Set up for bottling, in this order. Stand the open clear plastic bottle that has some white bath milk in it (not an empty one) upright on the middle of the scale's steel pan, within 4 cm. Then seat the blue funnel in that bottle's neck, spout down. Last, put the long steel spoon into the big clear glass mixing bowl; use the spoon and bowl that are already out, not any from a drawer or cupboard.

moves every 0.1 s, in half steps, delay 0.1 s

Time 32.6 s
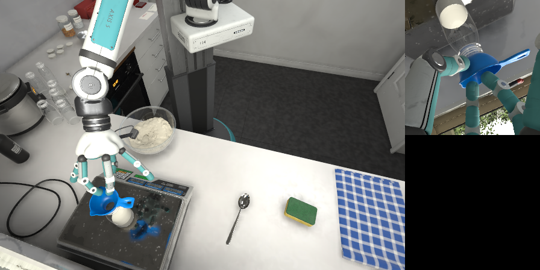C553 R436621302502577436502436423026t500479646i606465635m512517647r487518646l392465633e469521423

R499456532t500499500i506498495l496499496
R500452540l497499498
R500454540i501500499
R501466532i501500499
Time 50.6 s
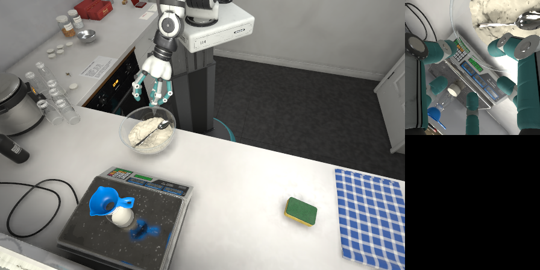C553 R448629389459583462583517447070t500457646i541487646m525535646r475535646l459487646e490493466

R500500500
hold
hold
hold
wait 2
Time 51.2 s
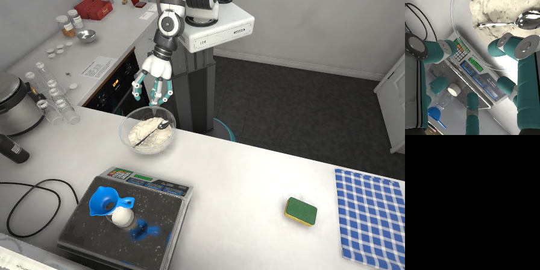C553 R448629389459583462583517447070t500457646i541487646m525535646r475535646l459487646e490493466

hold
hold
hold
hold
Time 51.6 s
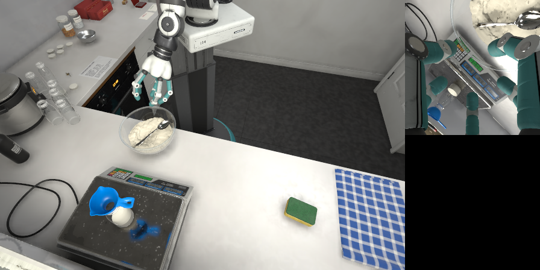C553 R448629389459583462583517447070t500457646i541487646m525535646r475535646l459487646e490493466

hold
hold
hold
hold
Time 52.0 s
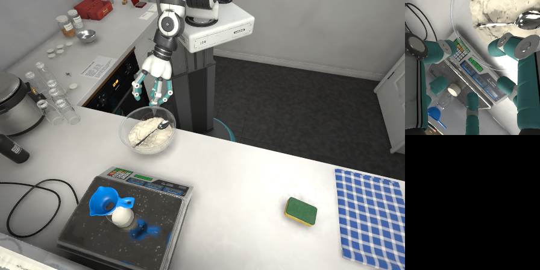C553 R448629389459583462583517447070t500457646i541487646m525535646r475535646l459487646e490493466

hold
hold
hold
hold
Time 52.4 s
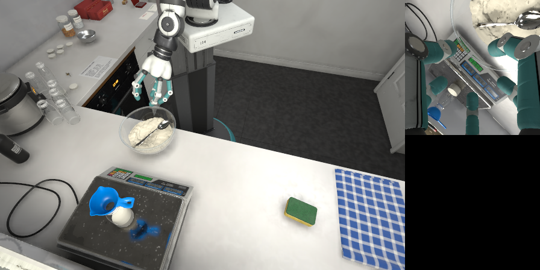C553 R448629389459583462583517447070t500457646i541487646m525535646r475535646l459487646e490493466

done
